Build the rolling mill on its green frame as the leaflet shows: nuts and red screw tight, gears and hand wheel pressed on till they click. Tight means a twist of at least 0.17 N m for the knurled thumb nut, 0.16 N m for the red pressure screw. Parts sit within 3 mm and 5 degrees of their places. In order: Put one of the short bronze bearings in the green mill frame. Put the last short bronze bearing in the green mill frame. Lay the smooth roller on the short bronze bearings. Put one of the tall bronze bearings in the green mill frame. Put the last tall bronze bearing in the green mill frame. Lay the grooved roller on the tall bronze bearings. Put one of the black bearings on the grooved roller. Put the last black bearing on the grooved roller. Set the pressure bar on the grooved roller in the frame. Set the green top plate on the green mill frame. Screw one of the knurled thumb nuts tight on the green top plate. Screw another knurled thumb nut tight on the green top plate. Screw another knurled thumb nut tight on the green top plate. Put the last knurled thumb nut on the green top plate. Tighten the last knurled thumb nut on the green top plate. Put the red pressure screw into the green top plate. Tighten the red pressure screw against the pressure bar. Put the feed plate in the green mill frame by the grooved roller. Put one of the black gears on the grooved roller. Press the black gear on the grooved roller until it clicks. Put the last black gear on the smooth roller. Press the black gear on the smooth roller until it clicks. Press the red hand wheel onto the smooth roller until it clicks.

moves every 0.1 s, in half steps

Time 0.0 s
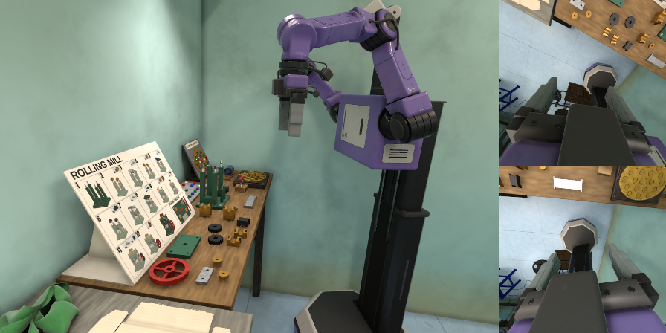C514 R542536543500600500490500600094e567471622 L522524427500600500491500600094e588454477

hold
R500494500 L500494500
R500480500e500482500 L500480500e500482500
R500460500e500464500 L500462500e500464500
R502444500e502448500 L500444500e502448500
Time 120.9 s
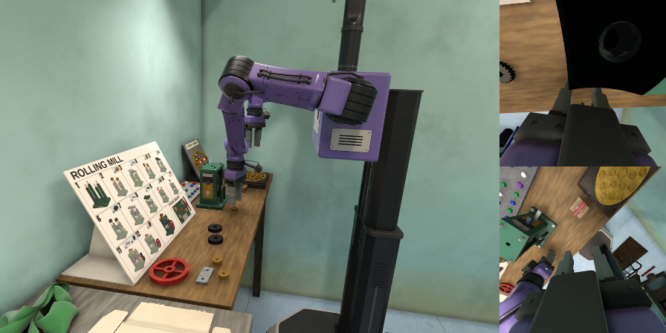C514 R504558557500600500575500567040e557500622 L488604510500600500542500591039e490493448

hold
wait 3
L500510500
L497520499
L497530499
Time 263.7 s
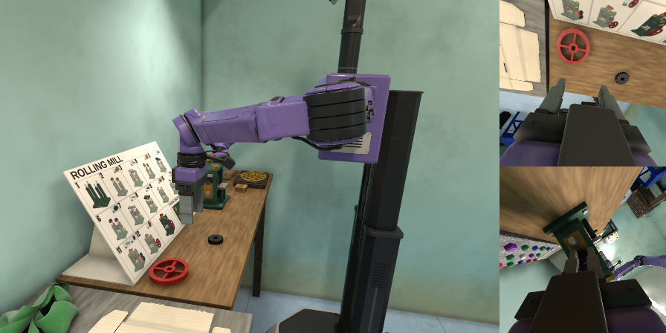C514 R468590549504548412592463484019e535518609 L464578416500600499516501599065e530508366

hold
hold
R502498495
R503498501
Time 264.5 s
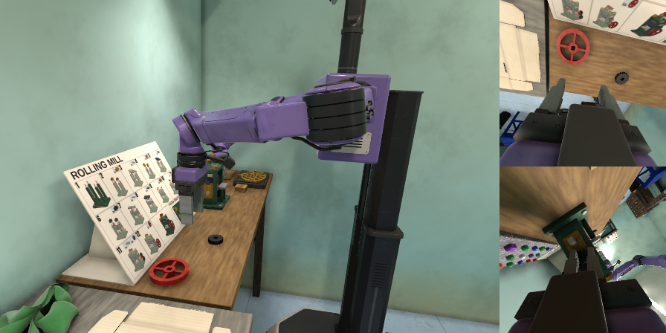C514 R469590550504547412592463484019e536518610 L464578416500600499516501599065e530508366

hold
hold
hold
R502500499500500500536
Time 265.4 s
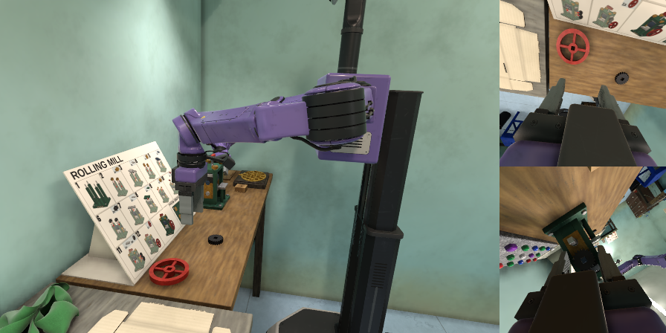C514 R469590550504547412592463484055e536518610 L464578416500600499516501599065e530508366

R496494489499500498500
R491490484
R491490484
hold
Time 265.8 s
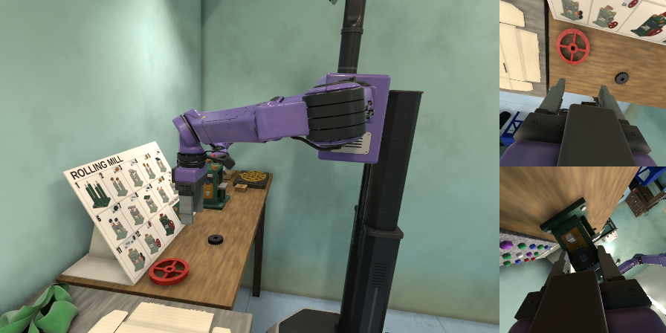C514 R468589548504546412591462485055e535518609 L464578416500600499516501599065e530508366

R498496494
hold
hold
hold
R500500500502498499460
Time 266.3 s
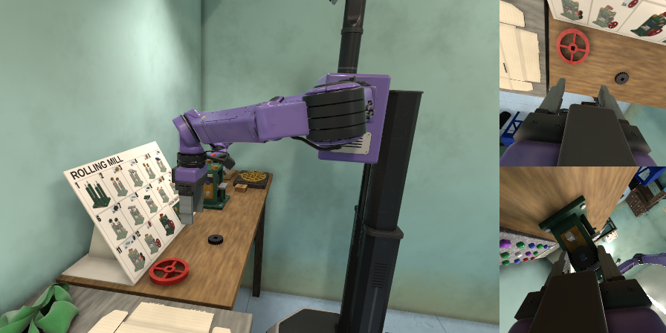C514 R467589547504546412591462484055e535518609 L464578416500600499516501599065e530508366

R500500500502498499460
R500500500500500500460
R500500500500500500490
R500500500500500500490
R500500500500500500490
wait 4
R501500502500500506500
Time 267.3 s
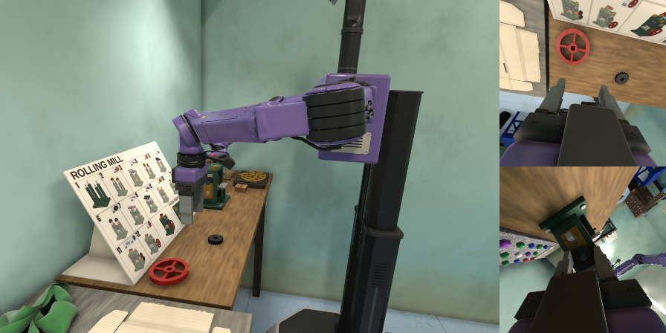C514 R467589547505547412591462485042e534518609 L464578416500600499516501599065e530508366

R500500504502500510500
R500500506503500514500
R501500508503500514500
R501500508503500512500
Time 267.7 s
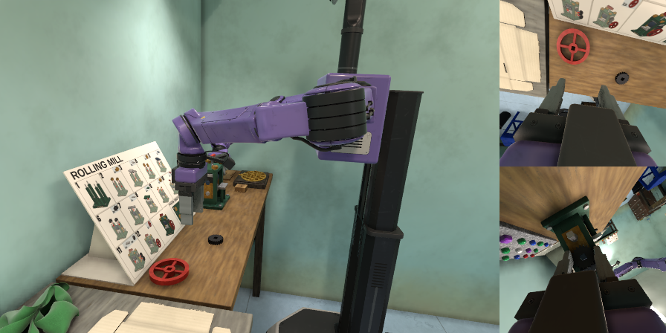C514 R467589548502548412594469485042e536518610 L464578416500600499516501599065e530508366

hold
hold
hold
hold
R501500502500500500511
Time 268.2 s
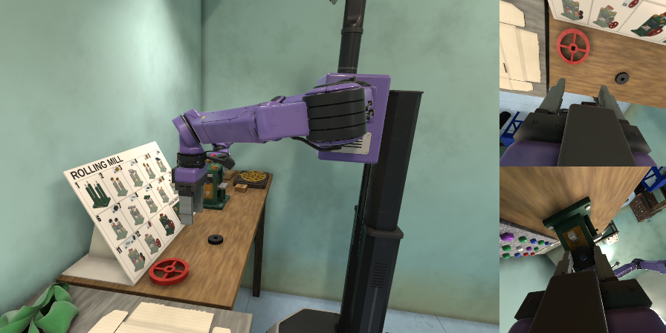C514 R467589548500549413594471484042e537517611 L464578416500600499516501599065e530508366

R501500504499500498500
R503498514498500490500
R505494528498500484500
R507478545507498484500
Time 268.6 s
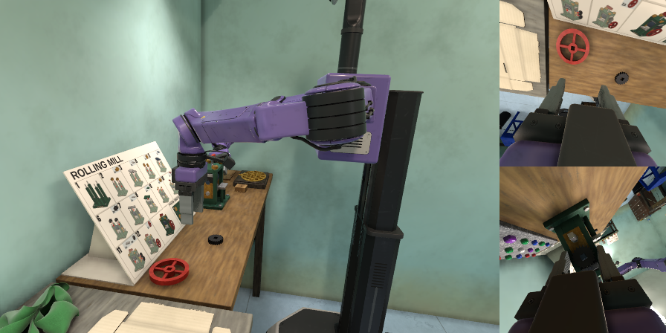C514 R468589550502548412593467485053e537517610 L464578416500600499517501599065e529508366

R509458555518496491500
R510444548539492500500
R509436533557490507500
R507434519571486510500
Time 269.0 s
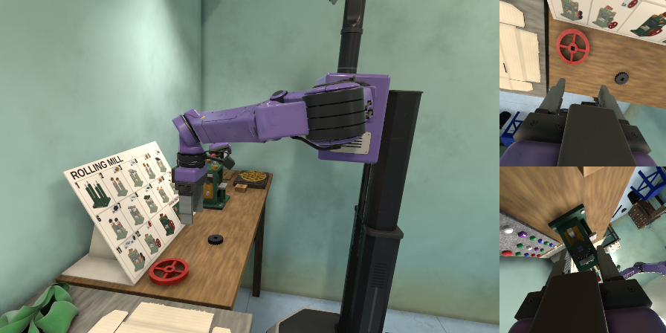C514 R469583557506557418592466483053e539509613 L464578417500600499517501599065e529508366

R505434513578486512500
R503432512582484512500
R501430514583484514500e489380468
R500428517583484514500
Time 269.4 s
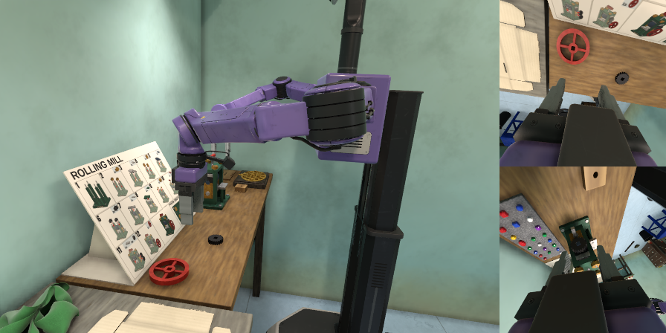C514 R470571559506588453596482479053e540492612 L464578416500600499516501599065e530508366

R501426519581484515500
R500432517572486512500
R499442513559490509500
R499462509539494506500
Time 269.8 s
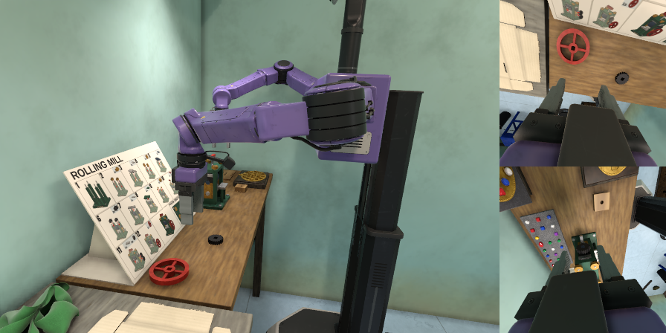C514 R470561562502600491598497482053e538476605 L464578416500600499516501599065e529508366

hold
R500494504509498501500
hold
hold
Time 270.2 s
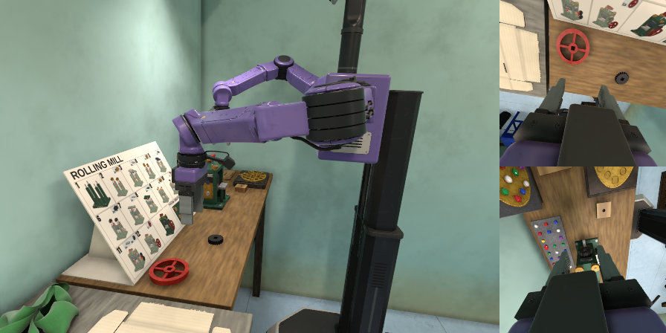C514 R470558562500600500599499483053e537472602 L464578416500600499517501599065e530508366

hold
hold
hold
R501500497
hold
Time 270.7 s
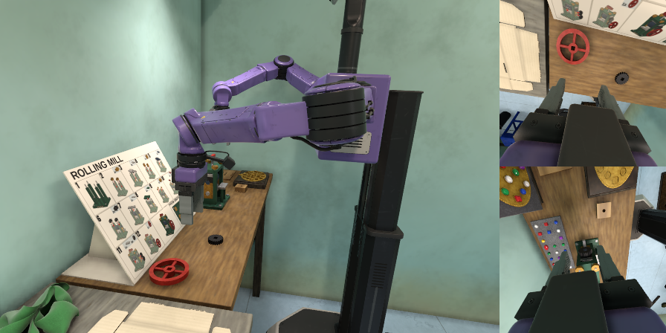C514 R470558562501600500599499483053e537472602 L464578416500600499516501599065e530508366

hold
hold
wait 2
B500500504
B500500514
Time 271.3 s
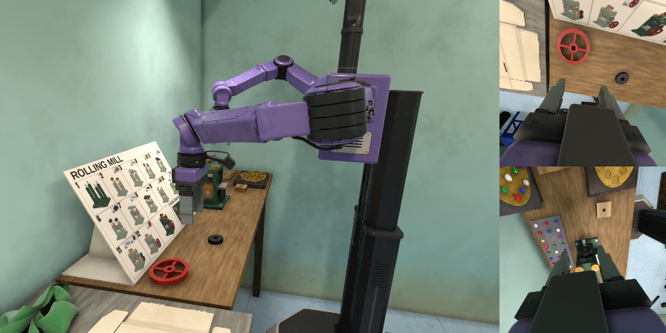C514 R469558561501600500599499484053e537472601 L465578416500600499516501599065e530508366

B500500530
R499500496 L501500497 B500500546
L502500495 B500500558
R500498494 B500500567
